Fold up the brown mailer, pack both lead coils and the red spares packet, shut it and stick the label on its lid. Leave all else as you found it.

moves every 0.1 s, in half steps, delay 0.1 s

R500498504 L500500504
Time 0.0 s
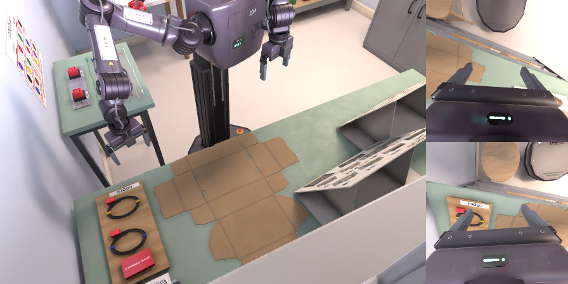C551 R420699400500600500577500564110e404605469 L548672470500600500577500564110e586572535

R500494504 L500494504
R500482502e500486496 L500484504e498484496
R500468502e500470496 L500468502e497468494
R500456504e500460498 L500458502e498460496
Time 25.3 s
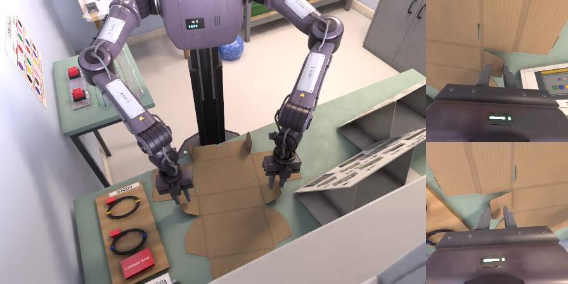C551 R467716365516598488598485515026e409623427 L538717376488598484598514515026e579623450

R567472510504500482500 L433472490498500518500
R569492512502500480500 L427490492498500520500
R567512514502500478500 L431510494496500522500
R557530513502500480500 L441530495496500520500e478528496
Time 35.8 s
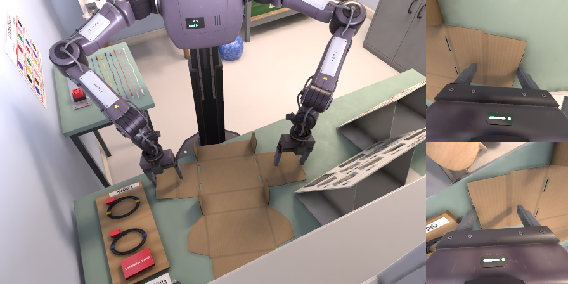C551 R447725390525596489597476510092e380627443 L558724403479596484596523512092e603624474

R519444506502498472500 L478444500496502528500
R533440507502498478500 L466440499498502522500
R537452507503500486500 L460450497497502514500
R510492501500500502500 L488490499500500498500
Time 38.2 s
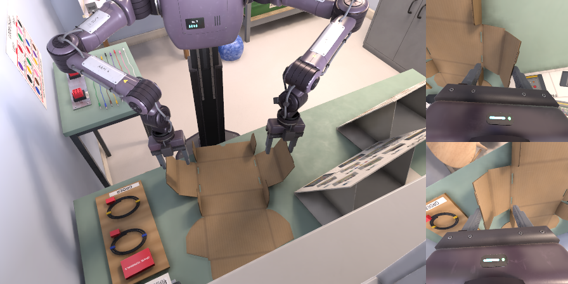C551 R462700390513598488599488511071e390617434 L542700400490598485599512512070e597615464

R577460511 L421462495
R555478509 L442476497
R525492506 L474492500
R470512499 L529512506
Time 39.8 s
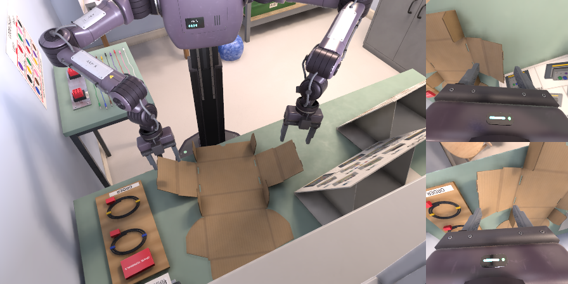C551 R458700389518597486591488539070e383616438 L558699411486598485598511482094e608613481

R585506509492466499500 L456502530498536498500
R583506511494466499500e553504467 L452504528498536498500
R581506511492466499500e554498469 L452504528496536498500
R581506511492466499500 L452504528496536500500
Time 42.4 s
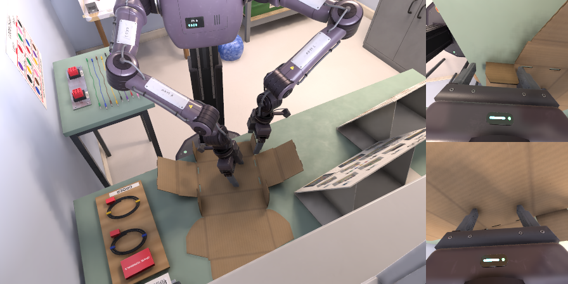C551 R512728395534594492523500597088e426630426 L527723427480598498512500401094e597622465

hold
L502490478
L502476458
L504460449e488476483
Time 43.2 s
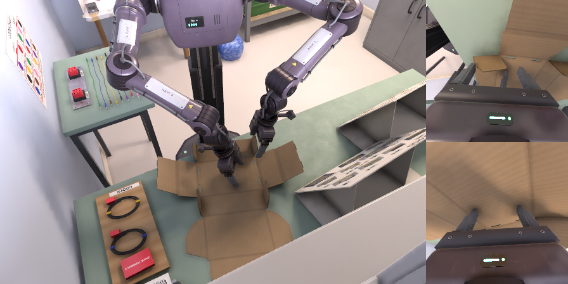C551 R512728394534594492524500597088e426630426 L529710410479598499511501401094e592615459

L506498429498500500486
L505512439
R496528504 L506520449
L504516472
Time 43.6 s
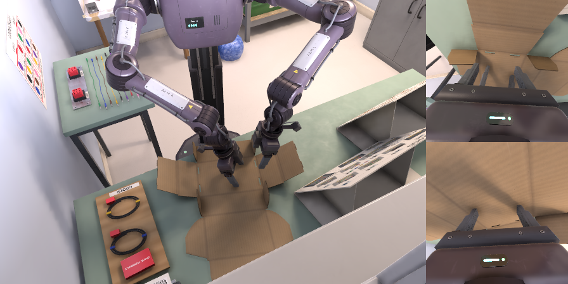C551 R512728394534594492524500597088e426630426 L530712398479598498511501401080e585616453

L501506490
L502500498
hold
hold
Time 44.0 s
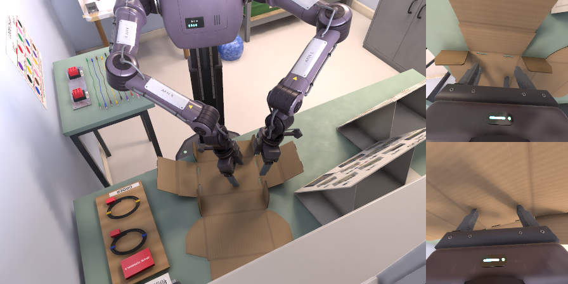C551 R512728394534594492524500597088e426630426 L530713395479598498511500401080e584617453

hold
hold
L500502500
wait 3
L503470514500500496500
L503442532501500492514
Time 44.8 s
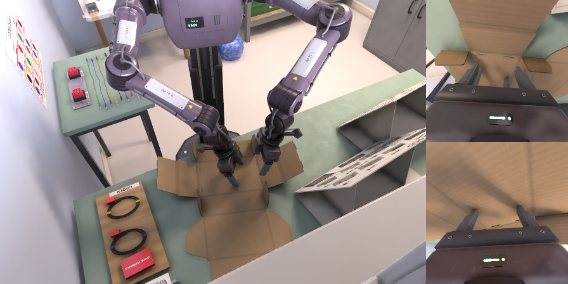C551 R512728394534594492524500597088e426630426 L530711397480598498511500401080e585615453

L499450554501500490500
L496476573501500490500e524480518
L495492579501500492500e523486516
L493502581503502492500
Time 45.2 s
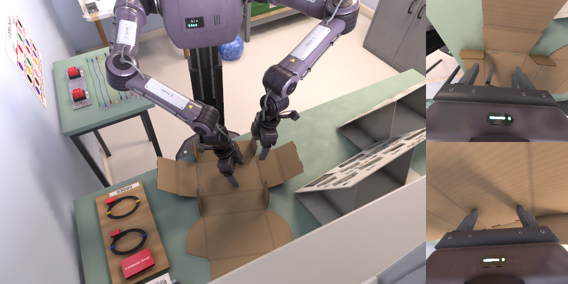C551 R512728394534594492524500597088e426630426 L529703409487599498512499401080e591611458

L492520573503502492500
L495540559501500492500
L498560528501500492500
L500568496501502492500
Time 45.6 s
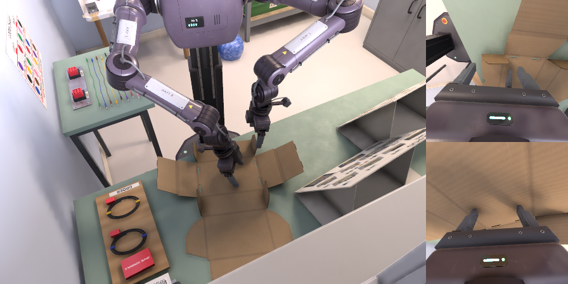C551 R512728394534594492524500597088e426630426 L528709424493600499511500401094e591615458

L502546478
L503512470
L505484461
L506470455
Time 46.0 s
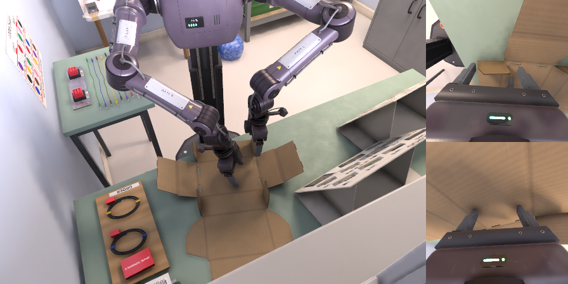C551 R512728394534594492524500597088e426630426 L528716418496600500510501400095e587617455

L505472447e480478482
L504482449e481482484
L503492464e489496491
L502500482
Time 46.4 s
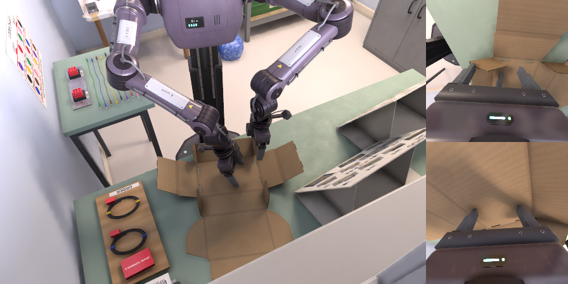C551 R512728394535593492524500597088e427630426 L529711410496600502510502401095e584613452

hold
L503504492
L503504488496498498491
L505504465
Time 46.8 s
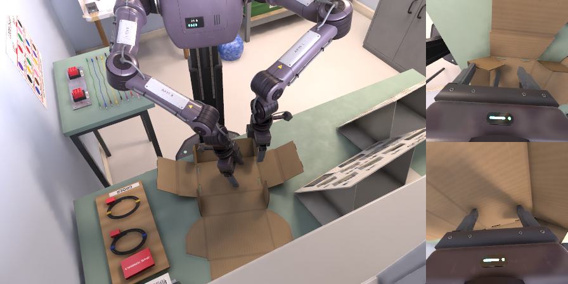C551 R512728394534593492524500597088e426630426 L529711410496600502510502401095e583613452

L505506443496498500485
L506516435
L507526441
L505526465494500499500
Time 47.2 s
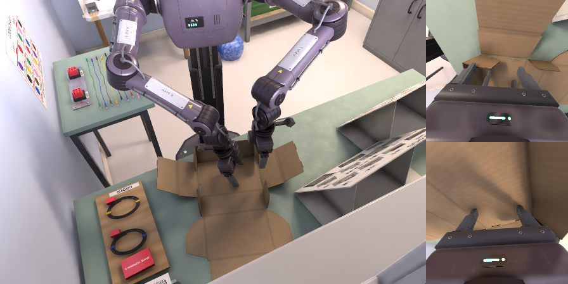C551 R512728394535593492524500597088e426630426 L530710399496600502511503401094e577614448

hold
hold
L502512502
hold
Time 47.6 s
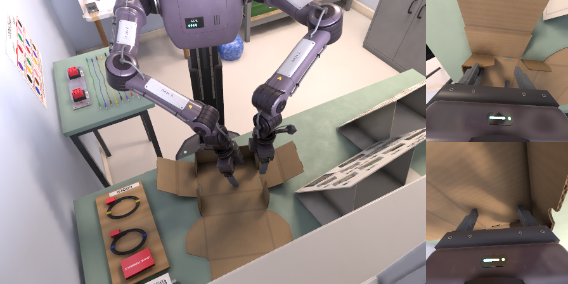C551 R512728394534594492524500597088e426630426 L530712396496600501511501401080e576614447

hold
L506478479498500500528
L510448455
L510454425
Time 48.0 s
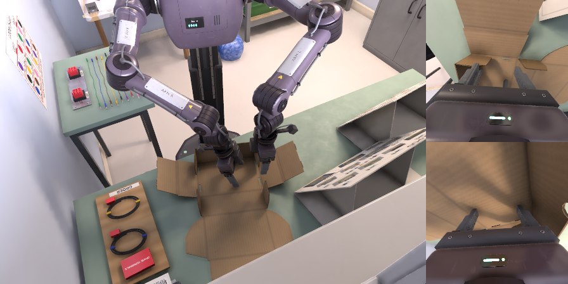C551 R512728394534594492524500597088e426630426 L531705389496600500511501401087e575612446

L510486411
L510522411e405512466
L508548425e393530471
L505570461
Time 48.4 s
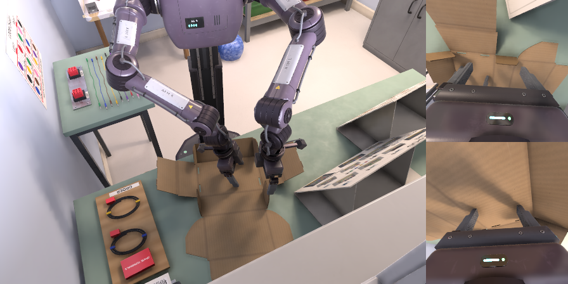C551 R512728394534594492524500597088e426630426 L533711372496600500511501401108e555614440

L500582500
L502554522500500500500
L503508530502500500500
L499472536508500501500
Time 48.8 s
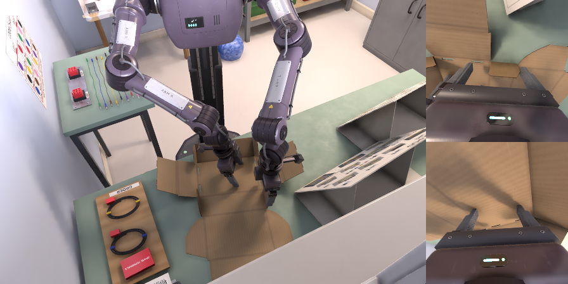C551 R512728394534594492524500597088e426630426 L533719375496600501511501401109e555620440

L496458549514500501500
L493458563518500500500e524464504
L494464571520502502500
L494478575522502502500e514478505
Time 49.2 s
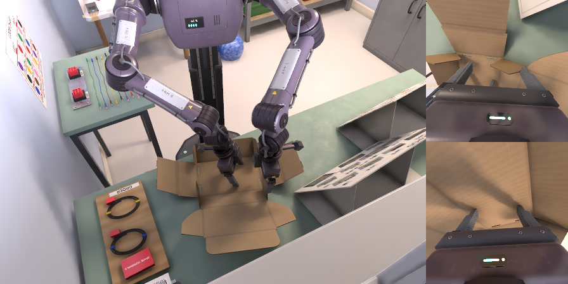C551 R512728394535593492524500597088e426630426 L532708387495599511510512401109e563612441

L492492575524500502500e504488502
L494506569522500502500e502496500
L497514558520500502500e500502498
L499516536e494504497
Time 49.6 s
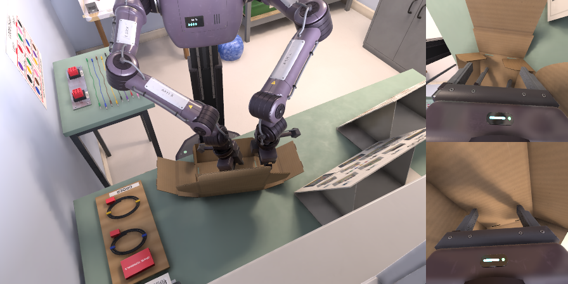C551 R512728394535593492524500597088e426630426 L530707398494598521510522403108e566609443

L502514518510500501500
hold
hold
L501512530508502499500
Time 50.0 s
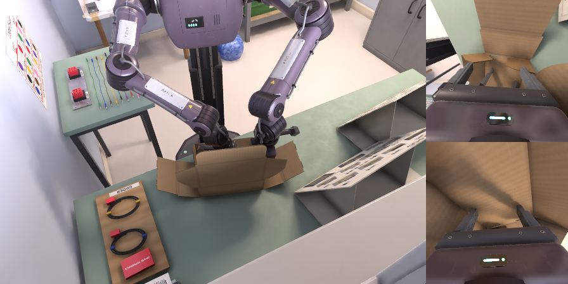C551 R512728394535593492524500597088e426630426 L530708400494597523510524403108e566608443

L500514548510506501500
L501514538502504500500
L500520526492502499500
L501520516488500499500
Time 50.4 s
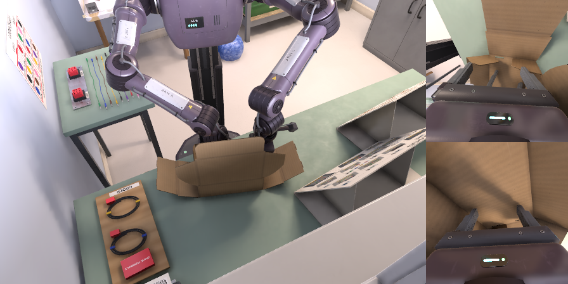C551 R512728394534593492524500597088e426630426 L530709405495598518508518402109e573608446

L501518510488500499500
L501512494490500499500
L502506476490500499497
L503506462486500499500
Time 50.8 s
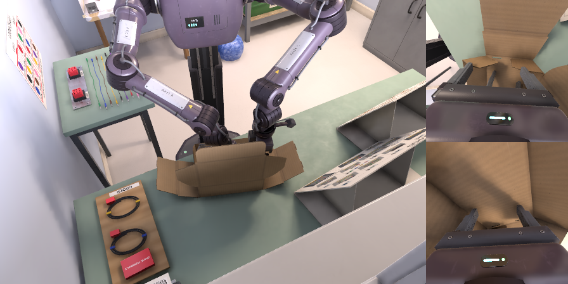C551 R512728394535593492524500597088e426630426 L530709402496600506509506401108e577608447

L503510460484500499481
L502514476490498499500
L499518492496496500467
L496518498496498502500
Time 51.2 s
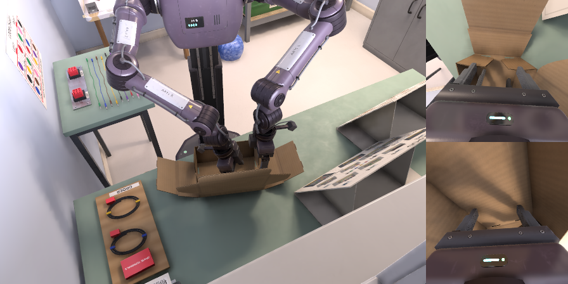C551 R512728394534594492524500597088e426630426 L530709397496600500510500401077e576608447

L492518501496498504482
L490520501497500506500
L488520499497500506491
L488522499496500504500
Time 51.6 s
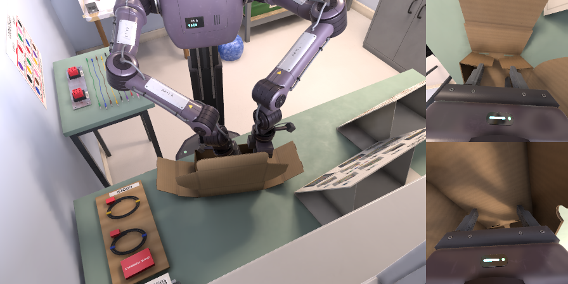C551 R512728394534594492524500597088e426630426 L527711396492600496511497401050e578610448

L490518499494500505500
L494518501
hold
hold
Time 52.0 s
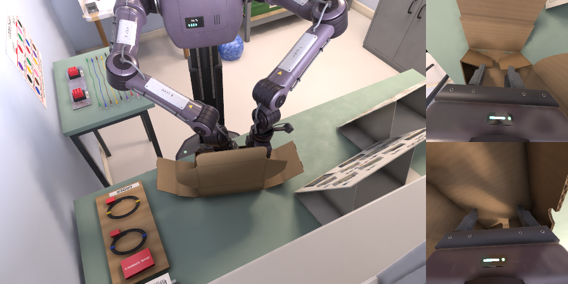C551 R512728394534593492524500597088e426630426 L526711396490599493511494401050e579610449

R484490501 L500518504
R470452499500500502460 L500520504
R469416493500506498460e451452494 L501522506504500500500
R467408495502514498460e450450498 L501524506
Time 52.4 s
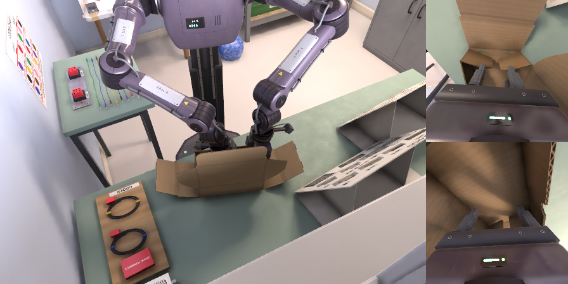C551 R506716393534594491527500596088e419625425 L526712396489599494510495401050e579610449

R465410495504524496500e448460502
R457418494505532494500 L503524506
R441432493507536491460
R427450494507536491460
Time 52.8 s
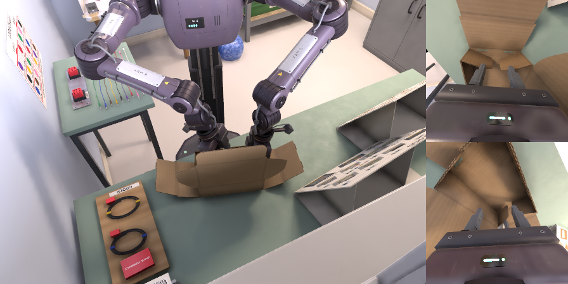C551 R495699392536592486550494587043e405618427 L526712396489599494510495401050e579611449

R416472499507536491460
R410488500505534492465e419496541
R406496500505534494500
R408498500505536494500
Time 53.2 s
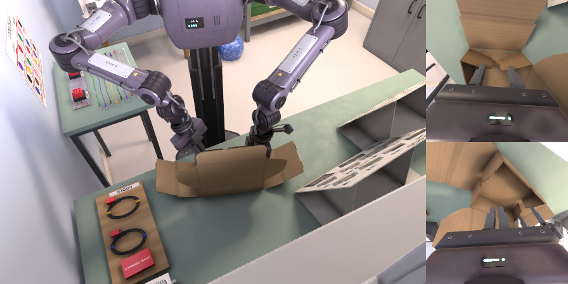C551 R474696392537591480571487569000e386617437 L526712396490599494510495401050e579611449

R408500500507536491500
R407498498505534492500
R408498500505534494500
R408498500505536494500
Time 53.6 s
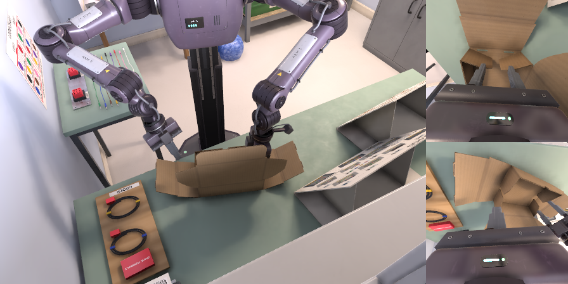C551 R456695392537589474584480550000e371617451 L526712396490599494510495401050e579611449

R408504500505536492500e453490564
R414512501505534492500
R434536500505534492500
R456566500507534493500
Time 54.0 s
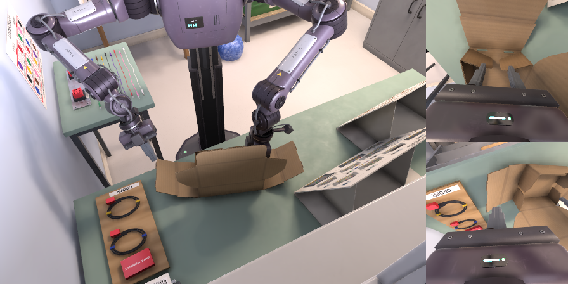C551 R436701392534588468594472521000e362616464 L526712396490599494510495401050e579611449

R482584500506528495500
R504584502502518496500
R508552501500510498500
R504516502
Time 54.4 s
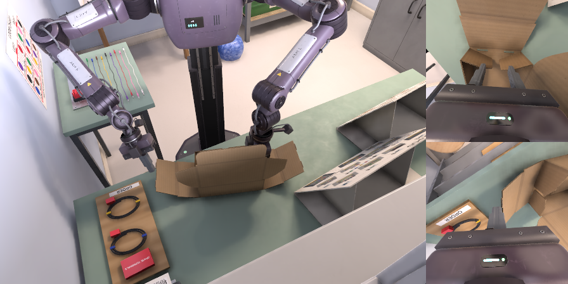C551 R435715392532588465595469509000e363621462 L526712396490599494510496401050e579611449

hold
hold
hold
hold
R504500498
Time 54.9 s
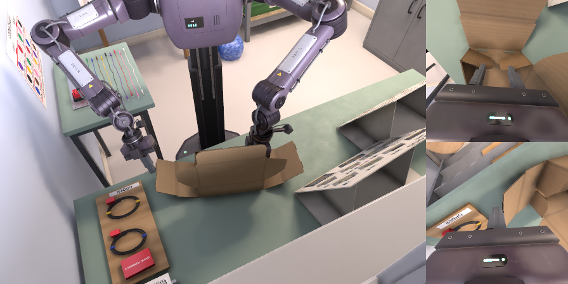C551 R435715392532588465595469509000e363621462 L526712396490599494510495401050e579611449

R506500497
R504500498
hold
hold
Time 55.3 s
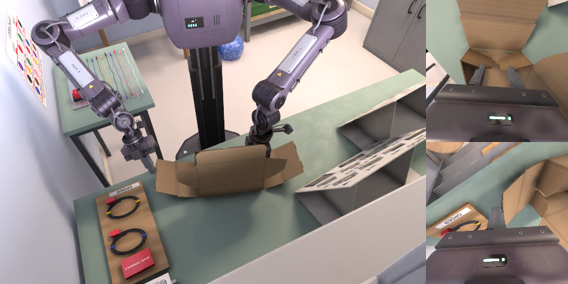C551 R435715391532588465595469509000e364621462 L526712396489599494510495401050e579611449

hold
R518506498497500494500
R532508493495500486540
R529490489492502481540
R521470486490504477540
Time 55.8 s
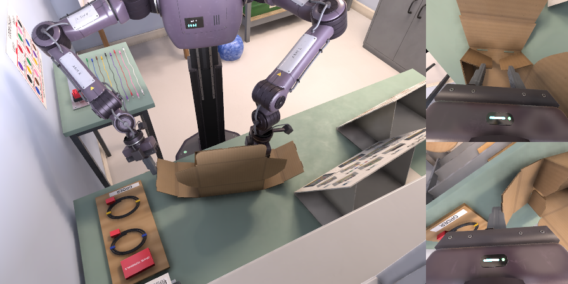C551 R439716390538585463592463510000e363622463 L526712396490599494510495401050e579611449

R537454487492504479540
R563448491496504482538e505494488
R582452491499502488500
R590466494501500490500
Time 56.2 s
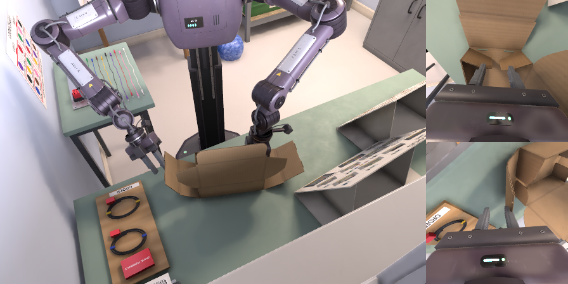C551 R450705388550576458586449509050e364621462 L525712396490599494510495401050e579611449

R586486497499500494500
R576500499500500496500
R574512500
R572520498e544520452
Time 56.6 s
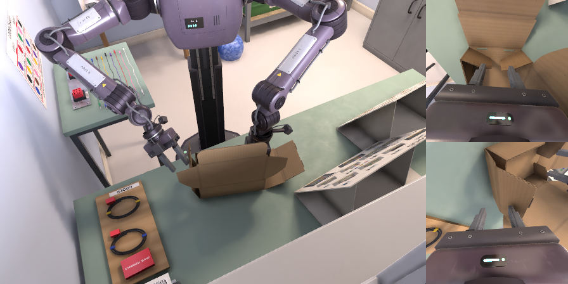C551 R468704387553574458583446509050e371626453 L525712396489599494510495401050e579611449

R558534497497500514500
R540546495496500526497
R524552494497500534500
R508552495497500538495
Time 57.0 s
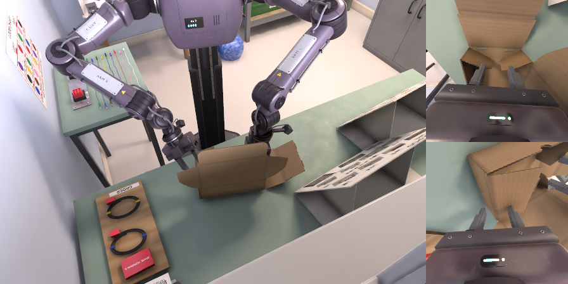C551 R477712387543580457590457510050e383630442 L525712396489599494511495401050e579611449

R498548498495500541500
R494540499495502541500
R492528499497502540500e569504462
R488518499497500536463e566500468
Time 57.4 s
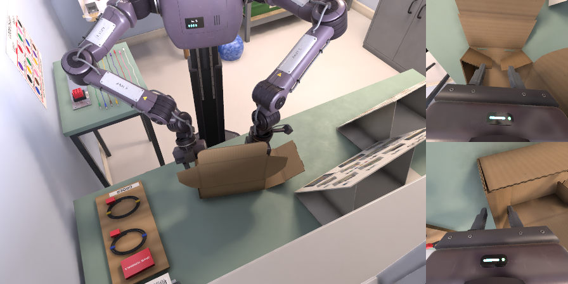C551 R477720386519587454598484510045e397632434 L525712396489599495511496401050e579611449

R490512499498500524500
R492508501499500512500
R486510499
hold
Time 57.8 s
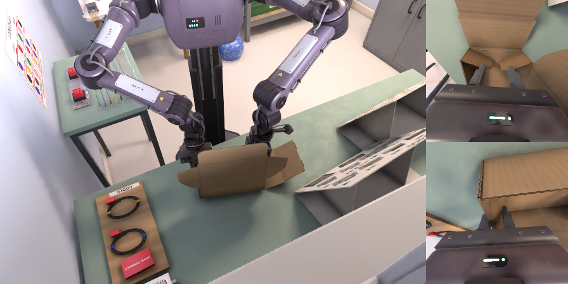C551 R477722386508588453599497511021e401632432 L526712396489599494511495401050e579611449

R488510499501502508500
hold
R490508501 L505518508
R490510501 L505516508
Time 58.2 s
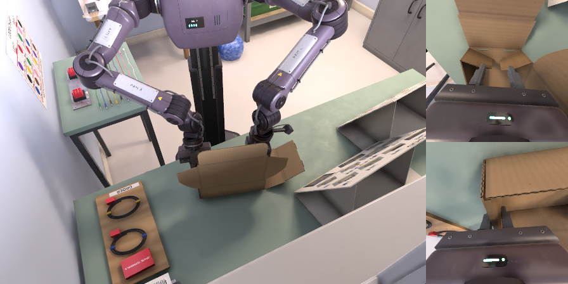C551 R476721386508588453599497511017e401632432 L526712396489599494511495401050e579611449

R492516501 L505514508
R496522500 L505510508
R496528500 L505508508
R498532502502502502497 L503506506
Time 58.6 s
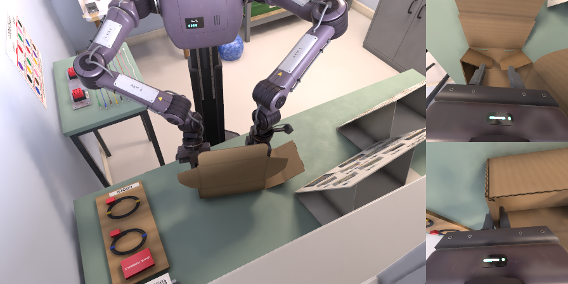C551 R475723386506588453599500511010e402633432 L526712396489599494511495401050e579610449

R496530502
R496530502
R496526502
R496526502
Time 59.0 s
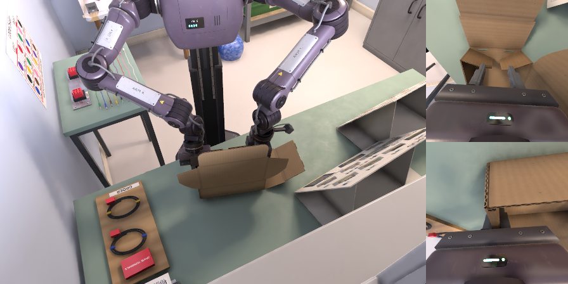C551 R476725385505588453599500512010e402634432 L526711396490599494511496401050e579610449

R496526502
R496528502
hold
hold
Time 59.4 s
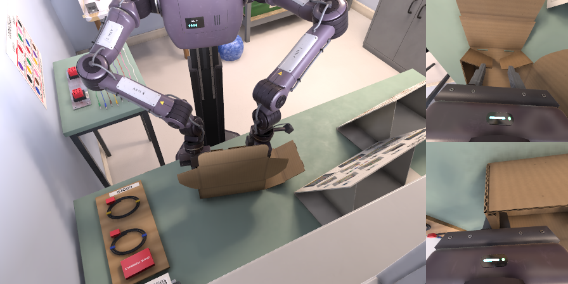C551 R476726385506588453599500512010e403634432 L526711396490599494511495401050e579610449

R496524504502504500496 L507490507e502486502
L513470509
R496522504 L517462509500500500500
R498520504 L523464510500496502460
